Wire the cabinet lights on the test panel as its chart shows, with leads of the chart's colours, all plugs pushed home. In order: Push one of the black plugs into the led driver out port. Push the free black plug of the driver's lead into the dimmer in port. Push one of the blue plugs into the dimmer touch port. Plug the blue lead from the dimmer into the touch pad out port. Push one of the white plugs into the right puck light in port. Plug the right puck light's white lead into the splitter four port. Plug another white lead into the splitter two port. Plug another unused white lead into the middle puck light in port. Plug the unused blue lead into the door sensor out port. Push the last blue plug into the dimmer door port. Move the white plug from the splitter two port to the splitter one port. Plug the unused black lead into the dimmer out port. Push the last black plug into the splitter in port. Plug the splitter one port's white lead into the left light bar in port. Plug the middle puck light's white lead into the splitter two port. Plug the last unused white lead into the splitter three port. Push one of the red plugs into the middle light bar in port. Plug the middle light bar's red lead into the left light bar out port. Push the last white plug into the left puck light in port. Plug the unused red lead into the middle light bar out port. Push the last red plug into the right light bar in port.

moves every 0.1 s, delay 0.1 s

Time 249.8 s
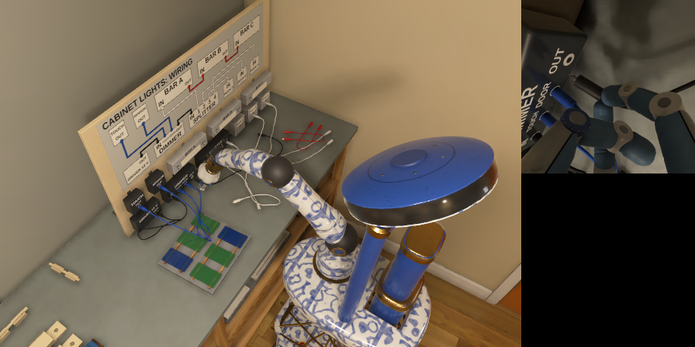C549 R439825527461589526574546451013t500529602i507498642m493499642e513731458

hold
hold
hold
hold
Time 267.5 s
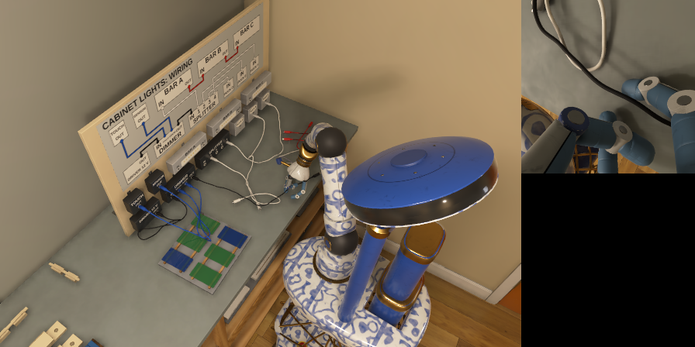C549 R528831516464588470568547557034t500528602i520512647m480511646e553719477

Ri512507501m488507501
Ri513507500m487508500
Ri512507499m487508499
Ri510506499m490506499
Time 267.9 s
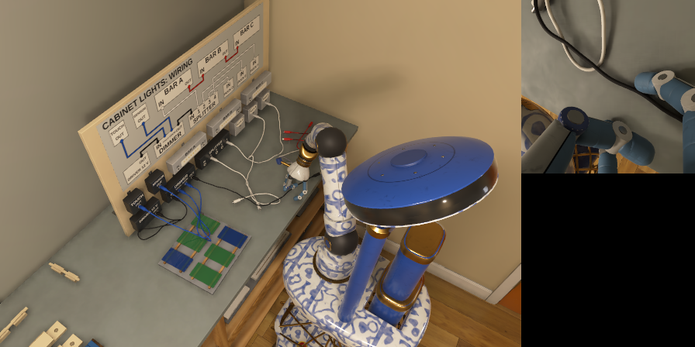C549 R528831516464588470568547557056t500528602i534520647m466520647e553719477

hold
Ri506504499m498501500
Ri507505499
Ri508505499
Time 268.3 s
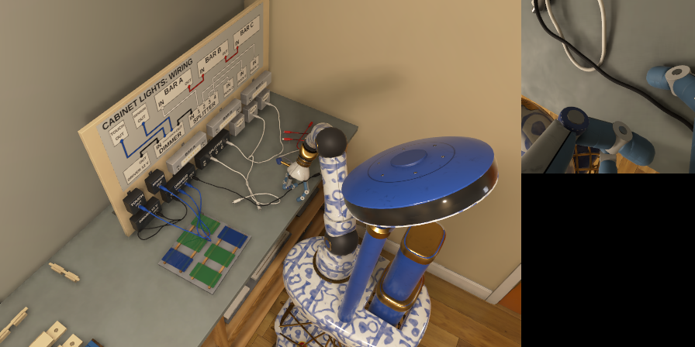C549 R528831516464588470568547557067t500528602i542524646m458524646e553719476

Ri506505500
Ri503504502
Ri502503502m510495500
Ri501501501m509495503
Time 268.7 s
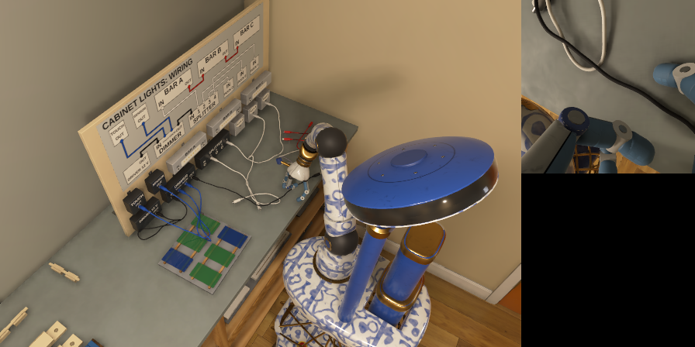C549 R528831516464588470568547557070t500528602i546526646m458524646e553719476

Ri486492500
Ri486493500m509495502
Rm512493500
Ri494497500m512493499
